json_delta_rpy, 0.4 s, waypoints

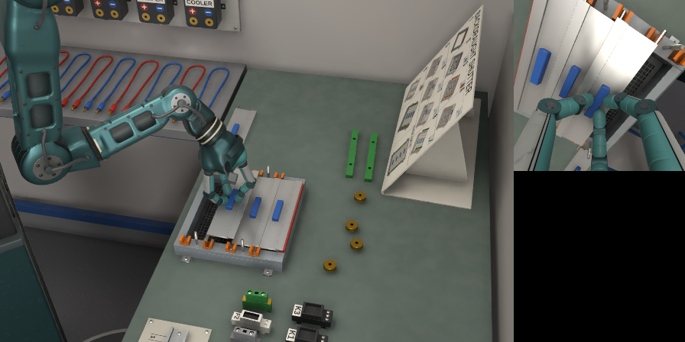R 340 -50 68, 5 -5 -100, -76 64 -7, 15, tips 0 -18 152, 12 7 150, -12 7 150. Base. Camera -22 -1006 1022, 31 69 -66, 90 -44 -4

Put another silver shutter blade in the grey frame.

{"arm": {"position": {"x": 0.4, "y": 0.5, "z": -8.7}, "rotation": {"roll": -1.8, "pitch": -1.8, "yaw": 0.5}, "grip": 0.00, "thumb": {"thumb_x": 0.0, "thumb_y": 7.3, "thumb_z": -3.0}, "index": {"index_x": -4.5, "index_y": -2.6, "index_z": -1.9}, "middle": {"middle_x": 4.7, "middle_y": -2.7, "middle_z": -2.0}}, "base": {"forward": 0.2, "left": 0.0, "turn_left": 0.0}}
